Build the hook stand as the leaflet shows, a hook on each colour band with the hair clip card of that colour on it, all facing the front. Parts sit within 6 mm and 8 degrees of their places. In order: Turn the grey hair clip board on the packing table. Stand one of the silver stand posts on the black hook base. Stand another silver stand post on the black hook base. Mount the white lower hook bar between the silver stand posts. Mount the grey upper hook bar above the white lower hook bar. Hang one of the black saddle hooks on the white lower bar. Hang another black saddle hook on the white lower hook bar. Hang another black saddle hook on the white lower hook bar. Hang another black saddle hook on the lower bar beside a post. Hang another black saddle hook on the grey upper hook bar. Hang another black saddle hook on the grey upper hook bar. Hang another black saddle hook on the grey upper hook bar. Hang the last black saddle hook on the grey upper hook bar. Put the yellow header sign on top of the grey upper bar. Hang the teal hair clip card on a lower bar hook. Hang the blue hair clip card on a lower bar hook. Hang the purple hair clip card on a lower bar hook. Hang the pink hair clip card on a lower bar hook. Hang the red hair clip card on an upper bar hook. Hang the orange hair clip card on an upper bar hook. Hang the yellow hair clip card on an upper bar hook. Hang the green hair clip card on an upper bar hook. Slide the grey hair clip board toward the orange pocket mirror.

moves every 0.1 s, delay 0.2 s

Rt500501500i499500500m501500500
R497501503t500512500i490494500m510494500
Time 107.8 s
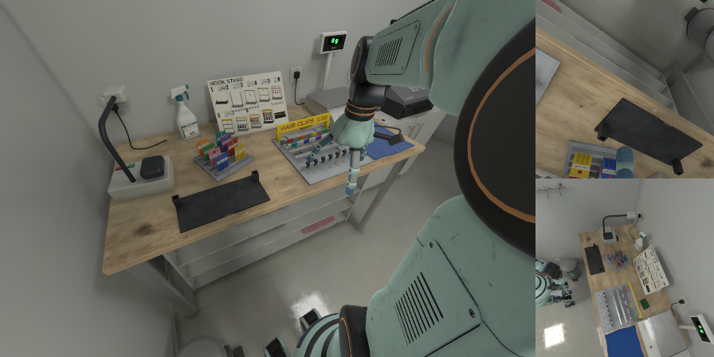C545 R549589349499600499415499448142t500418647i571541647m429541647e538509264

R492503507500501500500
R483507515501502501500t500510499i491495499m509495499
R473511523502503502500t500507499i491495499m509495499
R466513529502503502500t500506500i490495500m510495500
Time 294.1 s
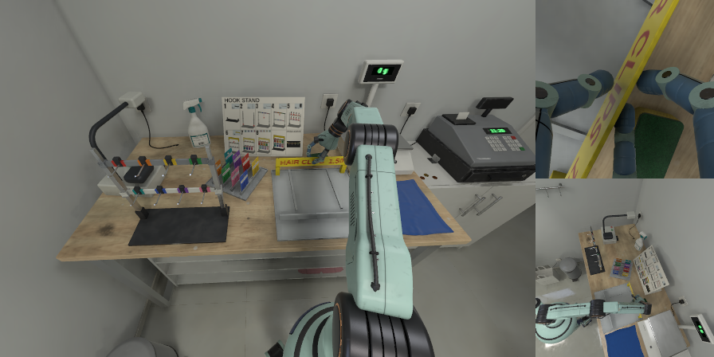C545 R554648428458591498495500600022t500482646i516510646m483510646e561570347

Rt500505500i496497500m504498500
Rt500505500i496498500m504498500
Rt500505500i496498500m504498500
Rt500499500i495497500m504498500
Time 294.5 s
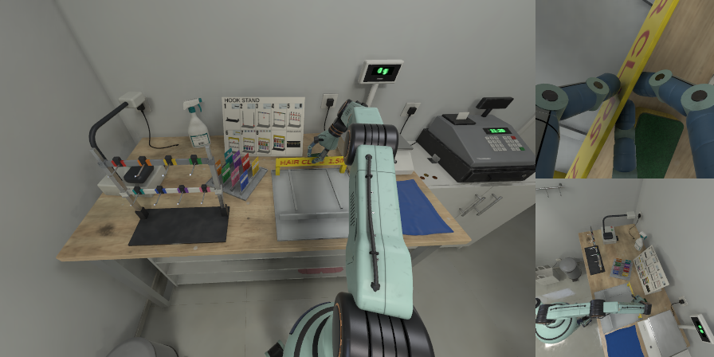C545 R554648428458591498495500600012t500488647i512507647m487508646e561570347

Rm499500500
Ri495496499
Rt500508497i493495496m507496497
Rt500519490i481488485m520488487
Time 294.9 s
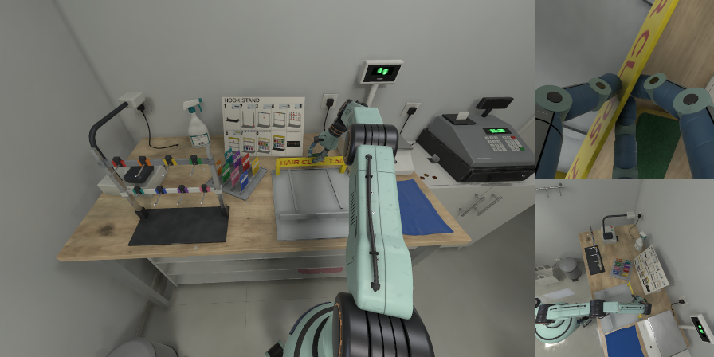C545 R554648428458591498495500600007t500487647i508506647m489507647e561570347

Rt500527483i472482473m530482475
Rt500528481i470480470m530482473
R500498500i471481472
R500494500
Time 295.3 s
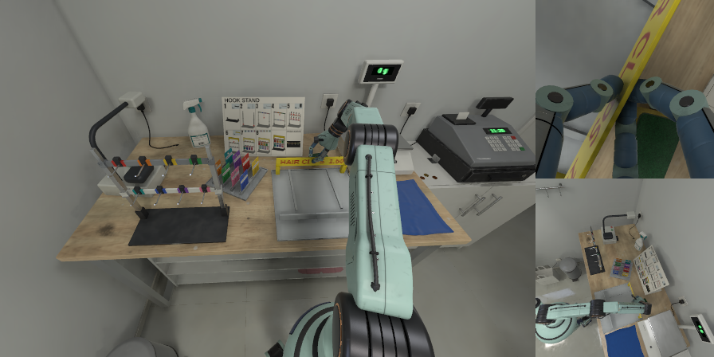C545 R554648428458591498495500600000t500491646i504505645m494505645e561570347

R500488500
R499481499
R492475496
R481473492
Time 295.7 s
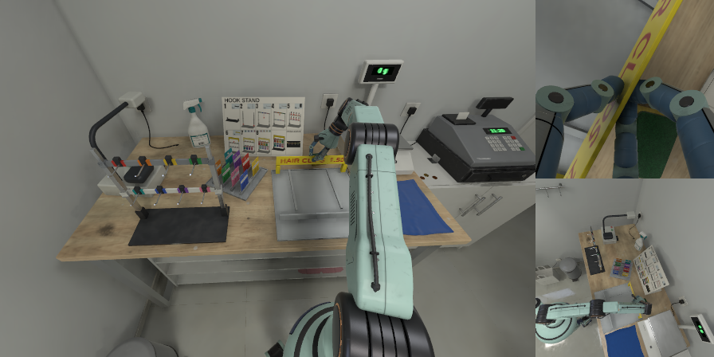C545 R553644428458591498495500600000t500491646i504505645m494505644e561567346

R471470488
R463469484
R460469482499501500500
R458468482
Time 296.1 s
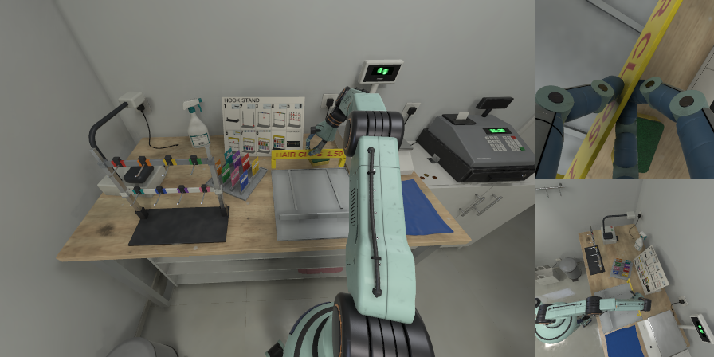C545 R546634425458591498495500600000t500491646i504505645m494505644e556558342

R459469482
R460469482500501500500
R459469482
R459469482
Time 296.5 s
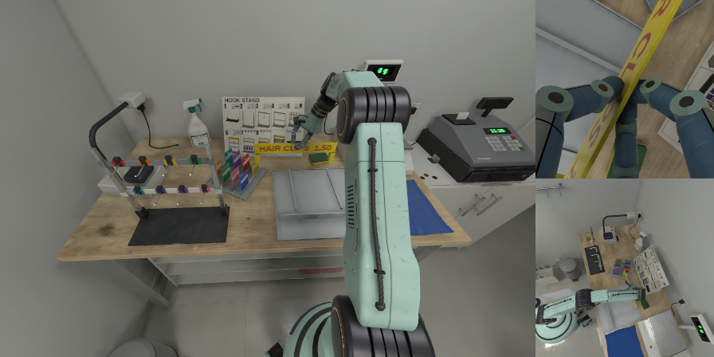C545 R528620417458591498496501600000t500491646i504505645m494505644e547543333

R459469482499500501500
R459469483
R460469483
R460469483500501500500
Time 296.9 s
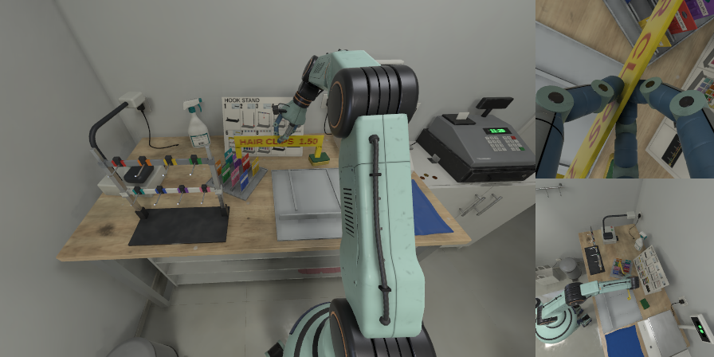C545 R507604408458591498497501600000t500491646i504505645m494505644e537531322

R459468482
R459469482
R459469482
R459469482499501501500
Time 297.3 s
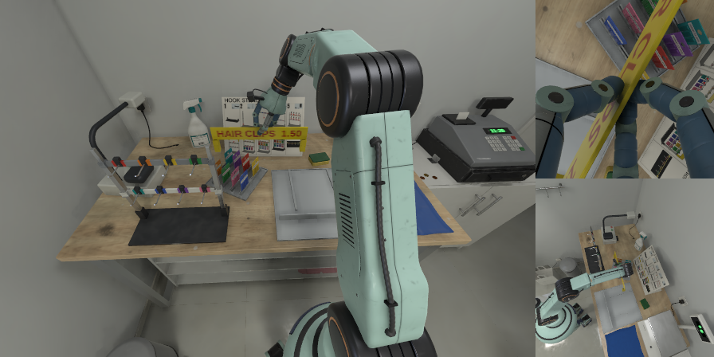C545 R491592401459591499498500600000t500491646i504505645m494505644e532527316

R459469483
R459469483
R459469482500501501500
R459469482
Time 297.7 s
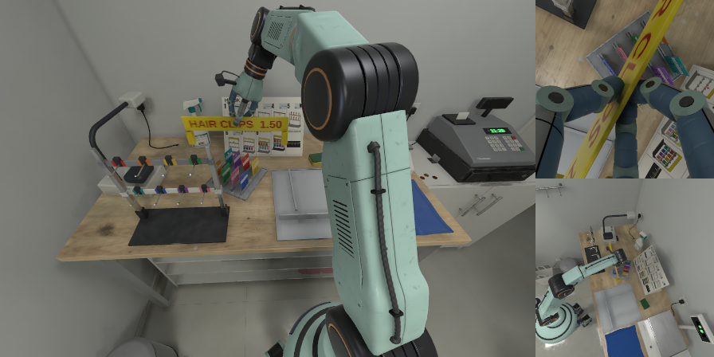C545 R473578393459591499499501600000t500491646i504505645m494505644e526525311

R458470481
R458474482
R458479481
R457485478500499501500
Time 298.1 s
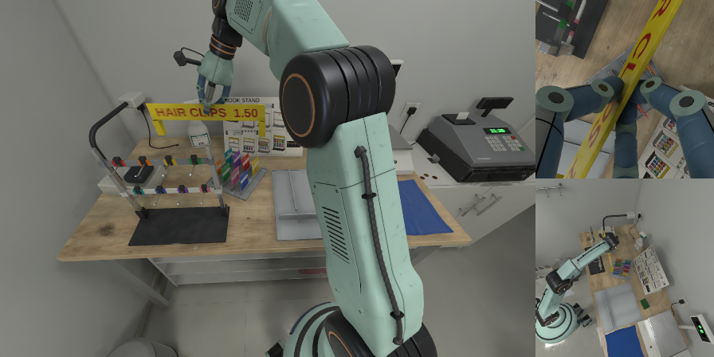C545 R452563384458591499500501600000t500491646i504505645m494505644e517527309

R457491477500498500500
R456496476500498500500
R456501476500498500500
R461503478500498501500
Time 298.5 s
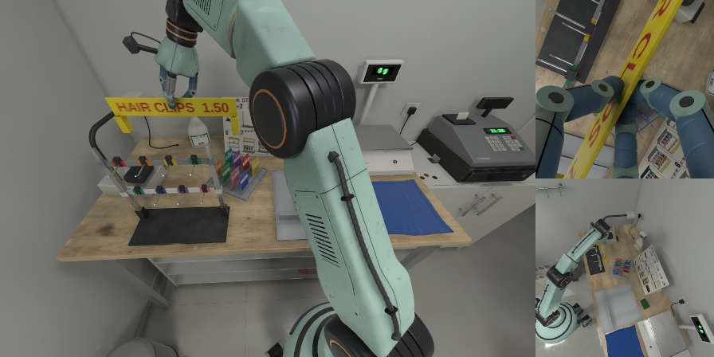C545 R436558376459591499499501600000t500491646i504505645m494505644e510530310

R470504482500498501500
R481503488
R490501494
hold
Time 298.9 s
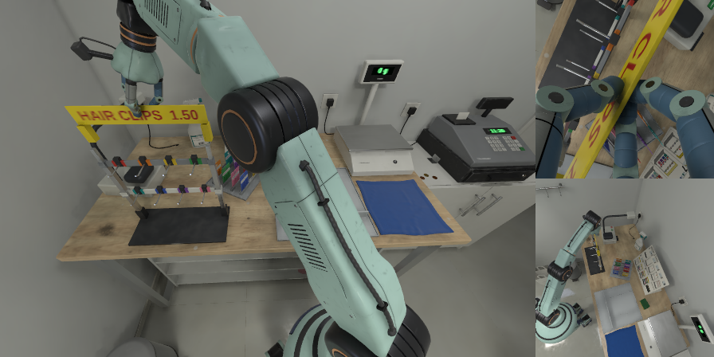C545 R419559366459591498496501600000t500491646i504505645m494505644e500534308

hold
hold
R501501501500499500500
R502503501
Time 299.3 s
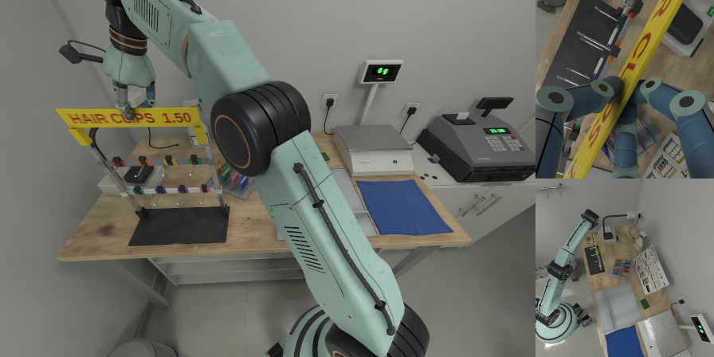C545 R416559364459591498496501600000t500491646i504505645m494505644e499535308

R504505501499499501500
R505507501498498501500
R504509501
R502512501500499500500
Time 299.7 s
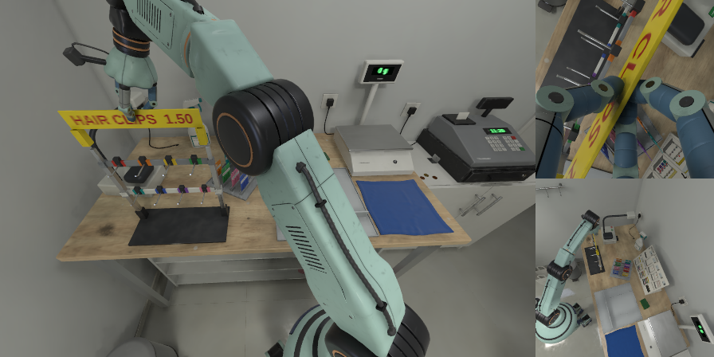C545 R417561364458591496494502600000t500491646i504505645m494505644e501534308

R501516500
R501519500
R500520500
R500518500
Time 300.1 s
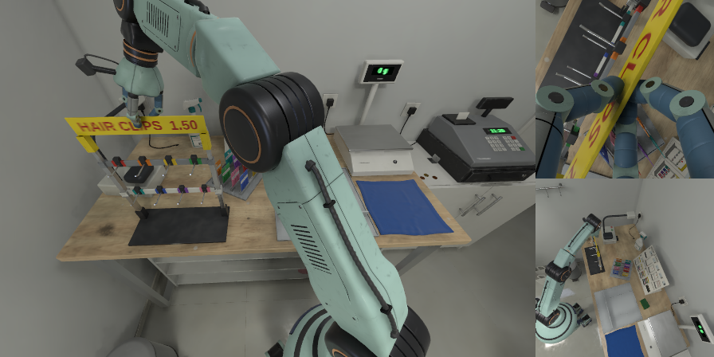C545 R418567365458591495493502600000t500491646i504505645m494505644e503531306

R500512500
R500507500
R500504500
hold
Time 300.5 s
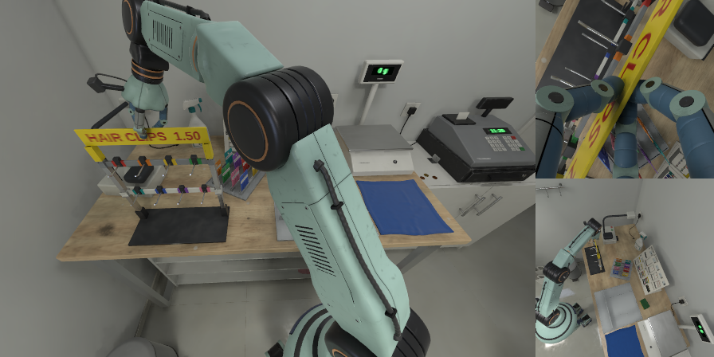C545 R418574365458591495493502600000t500491646i504505645m494505644e504530305

hold
Rt500510492i486490488m512491491
Rt500491498i508502500m491504501
Rt500491498m491504501
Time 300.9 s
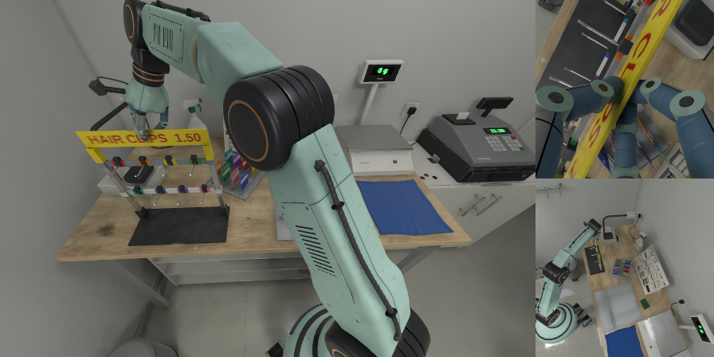C545 R418575365458591495493502600000t500491646i504505645m494505644e504530305

Rt500490497i509504500m490505501
Rt500487500i510505501m489506502
Rt500493502i511506502
Rt500497503
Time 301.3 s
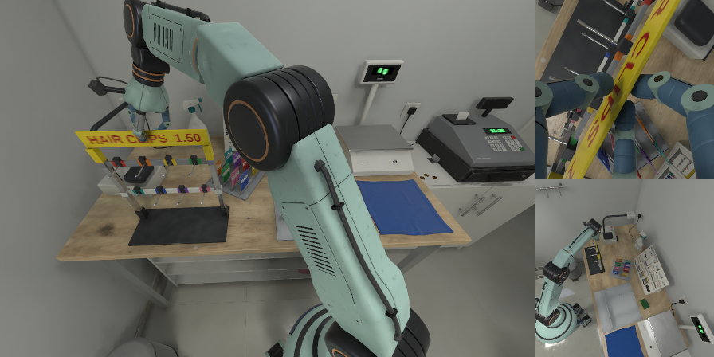C545 R418574365458591495493502600018t500480643i512507645m485509645e504530305

hold
Rt500501501
hold
hold
R500497500
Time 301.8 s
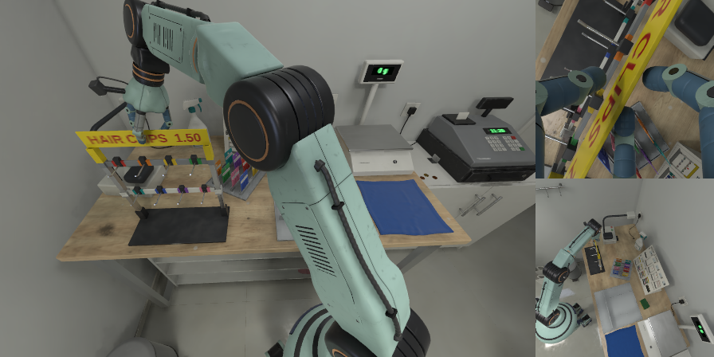C545 R418574365458591495493502600033t500475646i521512647m479512646e504530305

R501493500
R501487501
R503483503500499501500
R509484510501497502500
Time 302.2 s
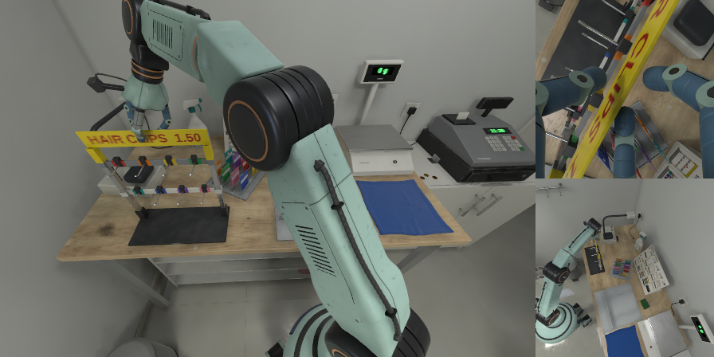C545 R418572365458591495493502600033t500475646i521512647m479512646e504530305

R516486517502496503500
R522491524503494504500
R526497529505493504500
R525506531506492503500
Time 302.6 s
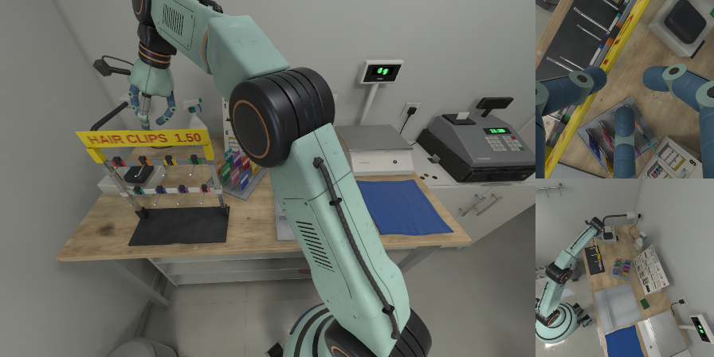C545 R423565370455589495488499599033t500475646i521512647m479512646e505531308

R522513531507491502500
R518522531508491501500
R517529531510490500500
R516536531511489500500
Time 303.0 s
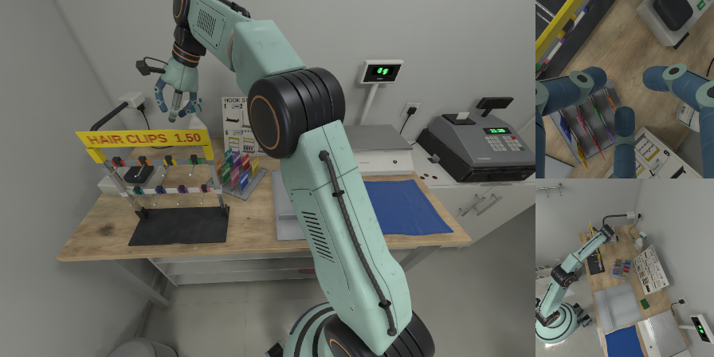C545 R434569384451587497476489596033t500475646i521512647m479512646e510532313

R513540530511490499500
R512542530511490498500
R513542530512490498500
R513542530512489499500
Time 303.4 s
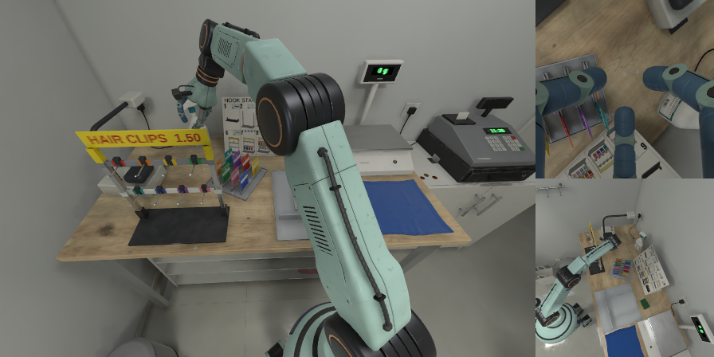C545 R440585398452588503460475588033t500475646i521512647m479512646e512535318

R513542531512489499500
R513541531512490498500
R513541530511490498500
R512542529511490499500
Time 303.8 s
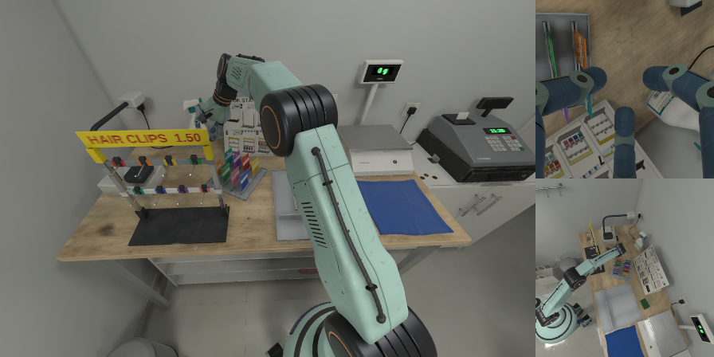C545 R446604411452587511446461575033t500475646i521512647m479512646e513541325

R512541530512490499500
R513542530512489498500
R513541530512490498500
R511537527511491499500
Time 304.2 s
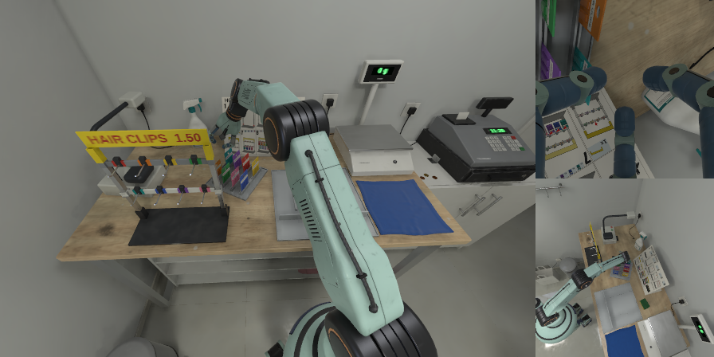C545 R452623425452586518434451557033t500475646i521512647m479512646e514551333

R509531522509492499500
R507522516506495500500
R504513510504497500500
R502506504
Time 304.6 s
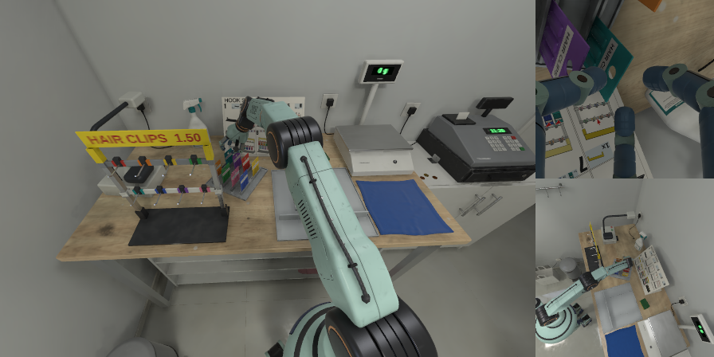C545 R456638436450584523426445540033t500475646i521512647m479512646e515563341

hold
Rt500500501
hold
Rt500509501i510506500m490506500
Rt500519495i511507500m488507501
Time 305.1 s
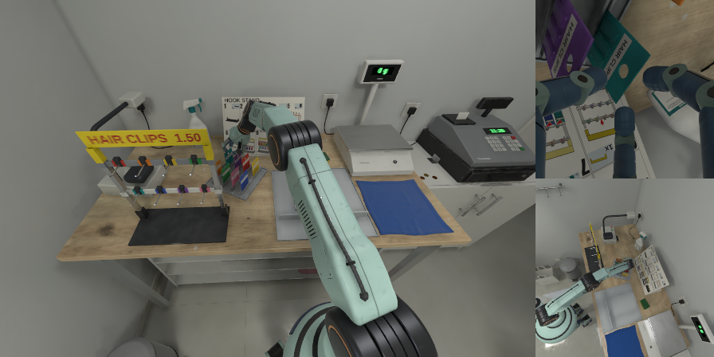C545 R457641438450583524426444537033t500476647i521512647m479512646e516566342

Rt500526486i512507500m488507501
Rt500527481i513507500m487507500
Rt500524478i511506500m489506500
Rt500519481
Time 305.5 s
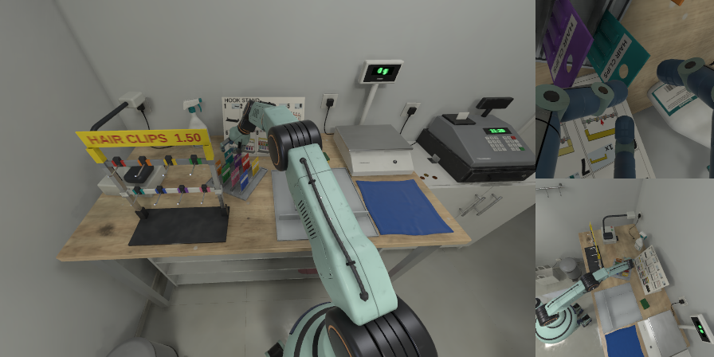C545 R457641438450583524426444537039t500503635i534520647m465520647e516566342

Rt500515483
Rt500511482
Rt500507489
Rt500503493
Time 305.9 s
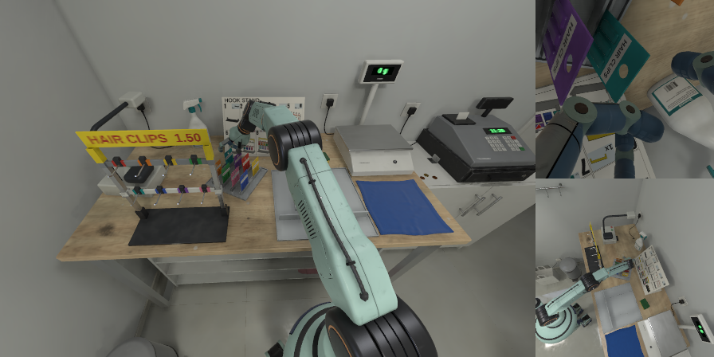C545 R457641438450583524426444537064t500523614i542524647m458524647e516566342

Rt500500496
hold
Rt500499496
Rt500498501
R500503500t500499501
R500507500t500499500
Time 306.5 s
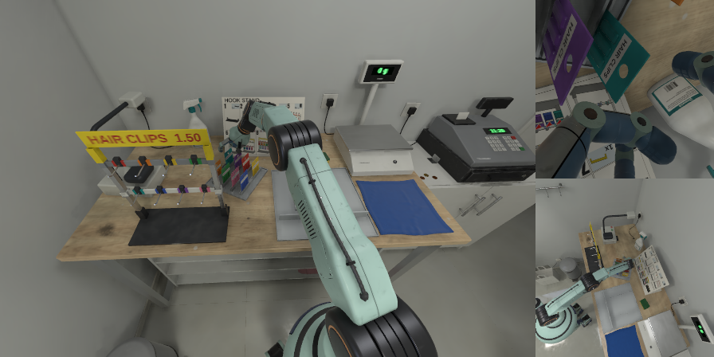C545 R457641438450583524426444538067t500527601i542524647m458524647e516566342

R500513500t500500499
R501517500t500500499
R501515500t500501498
R500509500500500499500
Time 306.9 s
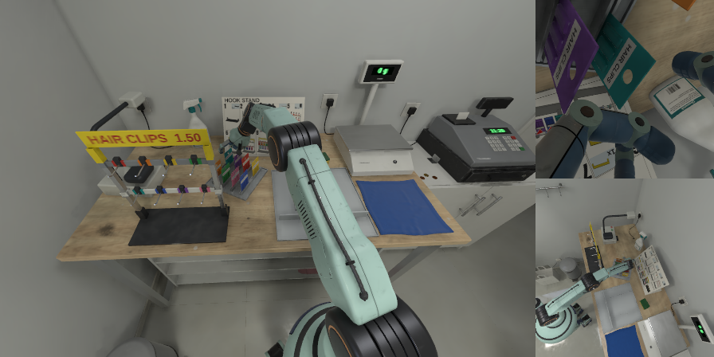C545 R457645438450583524426444537066t500526602i542524647m458524647e515568343

Rt500501498
R500501499
hold
Rt500500501
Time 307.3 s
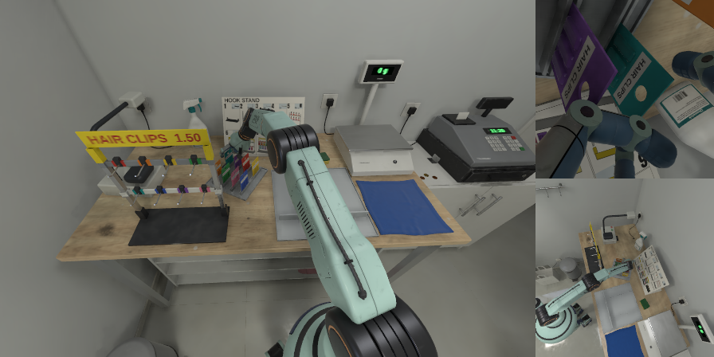C545 R457648438451584524425445537067t500527600i542524647m458524647e515569343

Rt500501502i496498500m504498500
hold
Rt500501502i496498500m504498500
Ri496498500m504498500
Ri497498500m504498500
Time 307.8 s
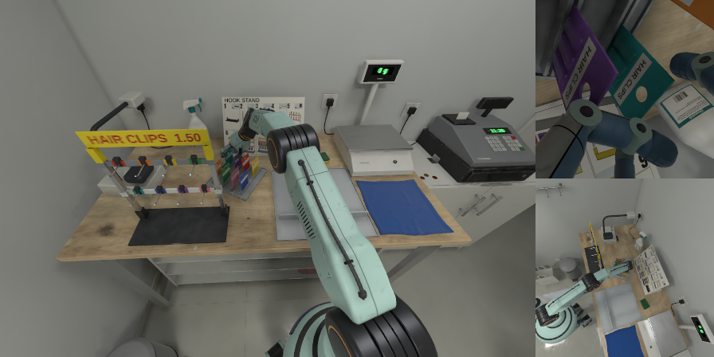C545 R458648437451584524425445537064t500528601i540523647m460523647e515569343

Ri497498500m504498500
Rt500499500i496498500m504498500
hold
Rm504498499
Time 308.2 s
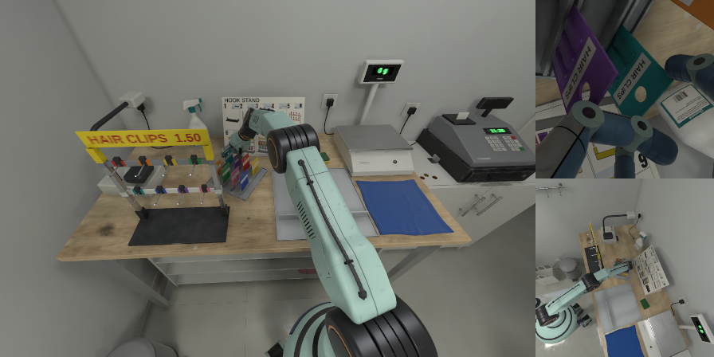C545 R457648437451584524425445537060t500529602i537521647m463521647e515569343

Ri496499499m505499499
Rt500501500i495499499
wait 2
R500497500
R500492500
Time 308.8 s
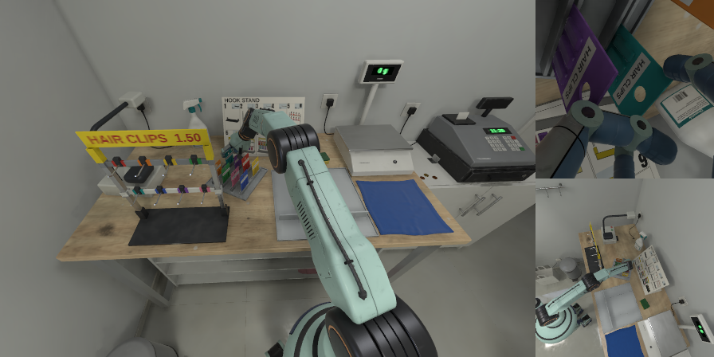C545 R458648437451584524425445537058t500529602i536520647m464520647e515569343

R500484500
R501477498500501500500
R503470492500503500500
R506464485500505500500
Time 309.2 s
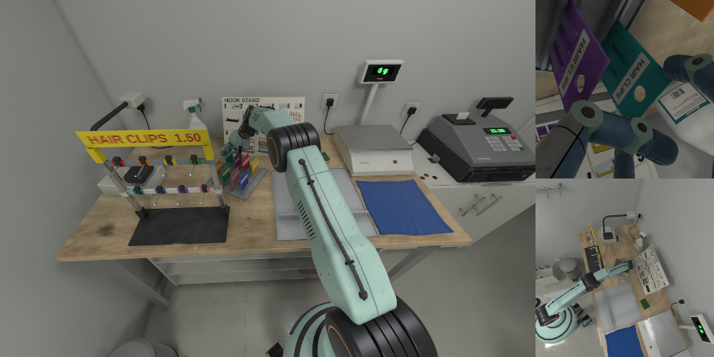C545 R457644437451584524425445537059t500529602i536520647m464520647e515568343

R508458479499506500500
R510455476499508500500
R511455474499509500500
R511457472499508500500
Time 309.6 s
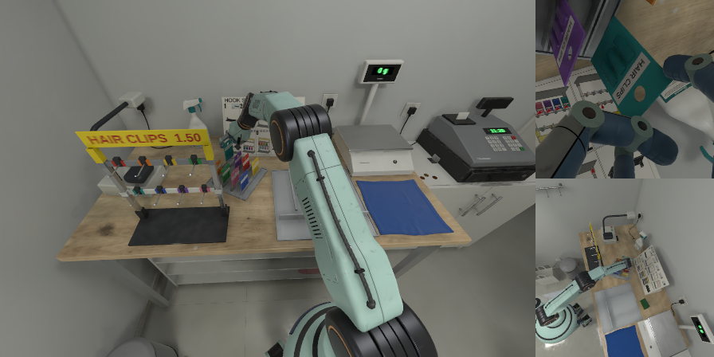C545 R460629432452583527428445543059t500529602i536520647m464520647e517552335

R511461469500508499500
R512466466500508499500
R513472462499507499500
R514478458499507499500
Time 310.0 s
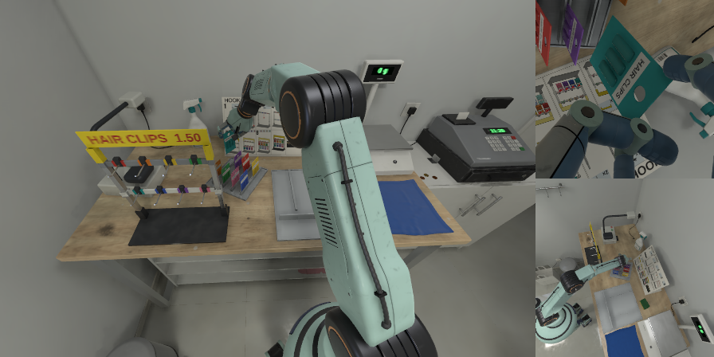C545 R465610420456583534434445552059t500529602i536520647m464520647e521533320

R515484454500507499500
R515487451500506500500
R515490450500506500500
R515492450500506499500
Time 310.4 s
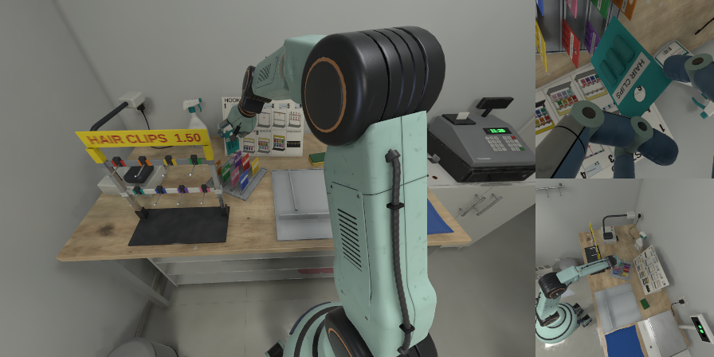C545 R471600401461583539440445558059t500529602i536520647m464520647e527519300

R513492449500506499500
R509494451500507499500
R502498454500507499500
R493502457499507499500
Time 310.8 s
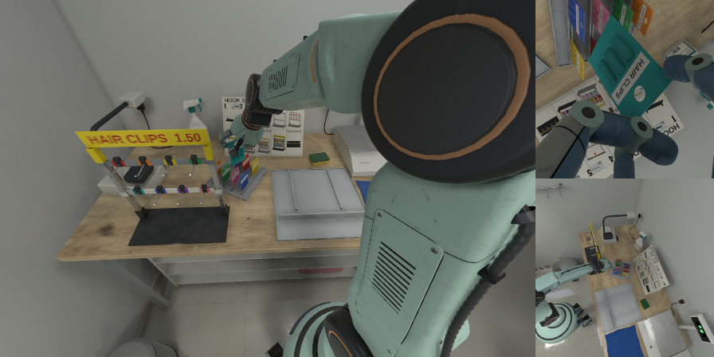C545 R478595376465583544447444564059t500529602i536520647m464520647e536509273

R484506459498508499500
R477509462498508499500
R469513463498509499500
R464515464498509499500
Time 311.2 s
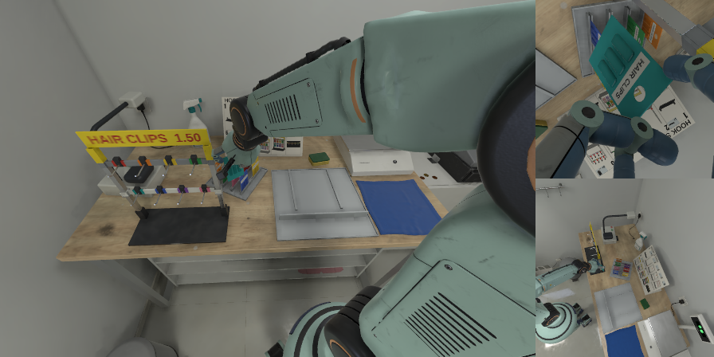C545 R476596360471583547453445569059t500529602i536520647m464520647e541508265

R461516467498509500500
R460517470498509501500
R458517476498509501500
R456517482499509500500
